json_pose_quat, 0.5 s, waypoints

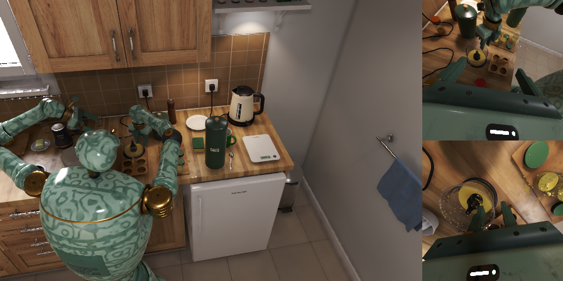R 571 26 87, 1 7 -100, -16 -98 -7, 35. L 456 192 278, 33 -71 -62, -89 -45 5, 110. Base. Camera -591 -523 1215, 74 10 -67, 16 -99 2
{"right": {"position": [0.571, 0.026, 0.087], "rotation": [0.037, -0.996, 0.079, -0.003], "gripper": 0.035}, "left": {"position": [0.456, 0.192, 0.278], "rotation": [0.246, 0.774, -0.461, 0.357], "gripper": 0.110}, "base": [0.000, 0.000, 0.000]}

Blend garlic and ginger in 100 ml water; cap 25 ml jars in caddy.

{"right": {"position": [0.572, 0.026, 0.065], "rotation": [0.038, -0.996, 0.079, -0.004]}, "left": {"position": [0.456, 0.192, 0.279], "rotation": [0.245, 0.774, -0.461, 0.358]}}
